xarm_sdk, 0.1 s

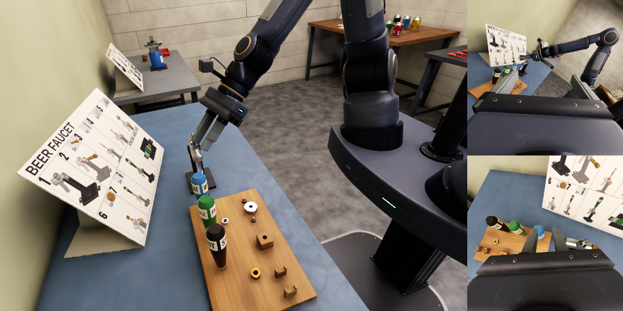R 550 -156 1015, 67 19 -71, 28 -96 1, 31. L 321 232 1192, 32 -95 -7, -84 -31 44, 110. Base. Camera 610 324 1320, -21 -78 -59, -95 31 -7
right.set_servo_cartesian([550.2, -155.6, 1015.0, 179.0, -44.5, 17.2])
right.set_gripper_position(236)
left.set_servo_cartesian([321.0, 232.1, 1191.6, 99.1, -63.7, 10.3])
left.set_gripper_position(850)
base.move(0.0, 0.0, 0.0)

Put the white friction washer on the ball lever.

right.set_servo_cartesian([545.4, -124.5, 1001.6, 177.7, -41.0, 15.1])
left.set_servo_cartesian([321.1, 232.3, 1191.6, 99.1, -63.8, 10.4])
base.move(0.1, 0.0, 0.0)
